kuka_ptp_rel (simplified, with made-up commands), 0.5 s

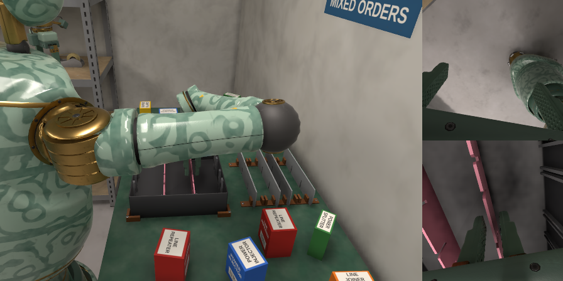R joints 109 43 -106 123 -120 93 4, 427 -162 52, 0 0 -100, 75 -66 0, 19. L joints 32 134 -23 120 153 -85 32, 339 461 232, 0 0 -100, 0 -100 0, 110. Torso joints 228. Base. Camera -82 -654 558, 67 56 -49, 66 -75 5

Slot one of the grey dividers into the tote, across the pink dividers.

R: PTP_REL {A1 4.28, A2 0.77, A3 2.21, A4 0.33, A5 3.86, A6 3.63, A7 -2.77}
L: PTP_REL {A1 0.06, A2 0.01, A3 -0.05, A4 0.03, A5 -0.01, A6 0.00, A7 -0.01}
